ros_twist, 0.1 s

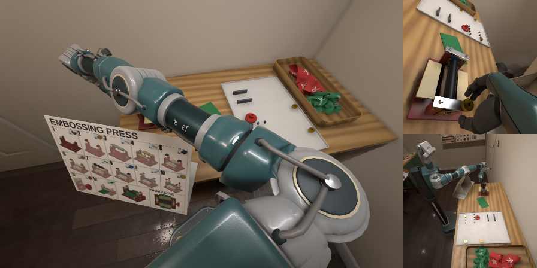R 625 -70 916, 0 0 -100, -78 -63 1, 37, tips 15 21 125, 24 73 125, 6 73 125, -10 40 65, -21 39 59. Base. Head -36 58. Camera 111 -42 1384, 43 -32 -85, -59 -80 0

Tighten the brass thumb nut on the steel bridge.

twist: {linear: {x: -0.007, y: -0.001, z: 0.002}, angular: {x: 0.00, y: 0.00, z: 0.72}}
gripper: {position: 0.037}
thumb: {thumb_x: 0.000, thumb_y: 0.000, thumb_z: 0.000}
index: {index_x: 0.000, index_y: 0.000, index_z: 0.000}
middle: {middle_x: 0.000, middle_y: 0.000, middle_z: 0.000}
ring: {ring_x: 0.000, ring_y: 0.000, ring_z: 0.000}
little: {little_x: 0.000, little_y: 0.000, little_z: 0.000}
cmd_vel: {linear: {x: 0.000, y: 0.000}, angular: {z: 0.00}}
head: {pan: 0.00, tilt: 0.00}
